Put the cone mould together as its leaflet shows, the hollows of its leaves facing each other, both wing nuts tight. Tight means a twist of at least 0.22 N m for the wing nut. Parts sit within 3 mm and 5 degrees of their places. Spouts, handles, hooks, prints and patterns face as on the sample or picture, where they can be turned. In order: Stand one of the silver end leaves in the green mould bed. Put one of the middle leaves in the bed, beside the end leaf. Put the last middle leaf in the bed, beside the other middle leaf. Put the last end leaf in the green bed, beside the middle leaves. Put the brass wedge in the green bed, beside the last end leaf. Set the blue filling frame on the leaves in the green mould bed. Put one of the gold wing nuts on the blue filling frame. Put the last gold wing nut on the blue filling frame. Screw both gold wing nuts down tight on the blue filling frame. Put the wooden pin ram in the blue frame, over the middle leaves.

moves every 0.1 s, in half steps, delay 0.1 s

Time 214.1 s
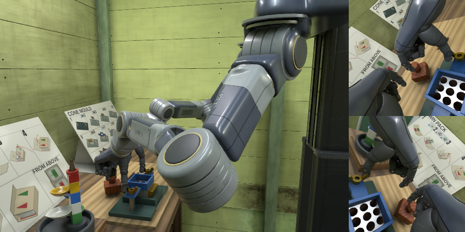C510 R458584454494600497407493464052t514502625i515593626m506544574r490540566l478539559e536546525 L453584430496600505568507427051t515498624i515407625m506457574r490460566l479461560e506536337

Rt499497499
Rt499496500
R502498507 L502500507
R502500515 L502500515t502500501
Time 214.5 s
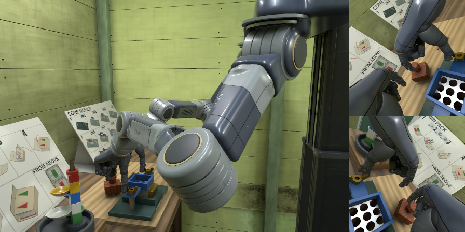C510 R458584454494600497407493464052t514501624i515593626m506544574r490540566l478539559e536546525 L453584430495600505568507427052t515499624i515407625m506457574r490460566l479461560e506536337

R506500522t499496499 L506498522
R512500526e514496518 L513498528t502499501
R522500527 L522498527
R532498521 L532498521t503497500
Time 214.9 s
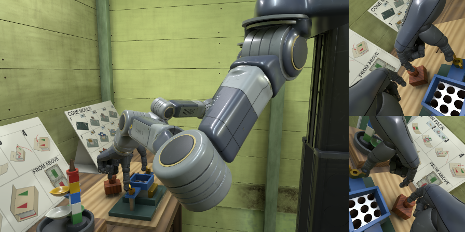C510 R459584458494600497407493464053t515501624i515593626m506544574r490540566l478539559e538546528 L454584435495600505568507427053t514500625i515407625m506457574r490460566l479461560e505537340

R538498506 L540500506
R539498492 L542500490
R532500480t501497500 L533500478t503502500e522500479
R520500470t503498500 L518500470t502504500
